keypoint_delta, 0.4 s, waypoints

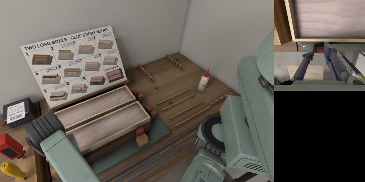R -234 581 203, -2 100 2, 87 1 49, 29. Base. Camera 693, -1 71 70, 100 1 0

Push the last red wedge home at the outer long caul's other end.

R499511499513501507489500493 B500500500
